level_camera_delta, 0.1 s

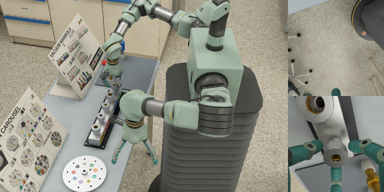R -143 1249 1426, 0 100 0, -49 0 87, 43, tips 0 -30 146, 25 15 147, -26 15 147. L -23 1028 819, 0 100 0, 0 0 100, 142, tips 0 82 147, 71 -41 147, -71 -41 147. Base. Camera 2190, 1 68 73, 100 -1 0

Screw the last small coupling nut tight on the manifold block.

R501500501500424500495t500504500i496498500m504497500 L500500500500500500500 B500500500
